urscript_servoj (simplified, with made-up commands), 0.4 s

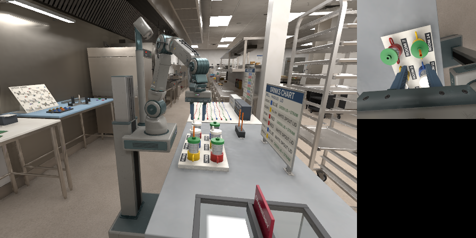R joints 10 10 -43 110 7 63 43, 333 -312 214, 0 0 -100, -99 16 0, 40. Torso joints 500. Base. Camera 340 -1120 422, -11 96 -26, 99 12 0
servoj([0.1749, 0.1665, -0.7510, 1.9171, 0.1271, 1.1048, 0.7582])
rq_move(162)
set_torso([0.500])
set_base([0.000, 0.000, 0.0000])

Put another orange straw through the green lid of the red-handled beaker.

servoj([0.0175, 0.1219, -0.6646, 1.8974, 0.0837, 1.1554, 0.9901])
set_base([0.000, 0.000, -0.0001])
